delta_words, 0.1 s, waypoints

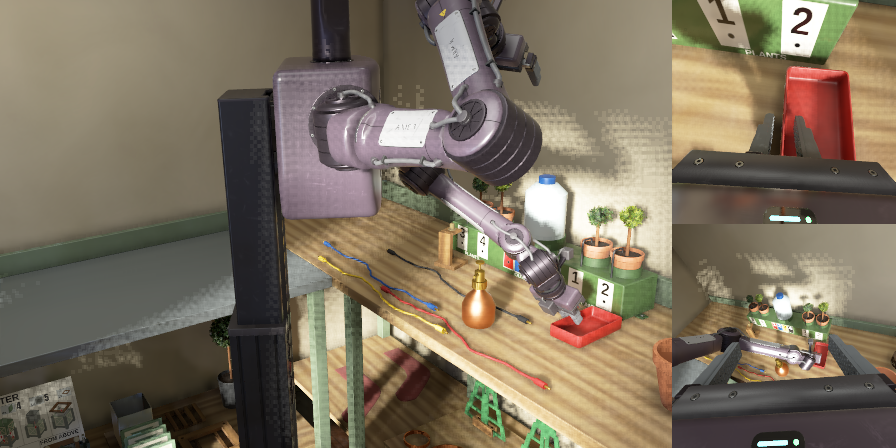R 297 136 1233, 42 50 76, 84 11 -54, 110. L 533 731 1440, 53 77 36, 56 0 -83, 25. Base. Camera 758, -1 32 95, 100 4 0

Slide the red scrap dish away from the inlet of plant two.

R right 0 tipaway 0 L right 0 tipaway 0 close 6 B500500500
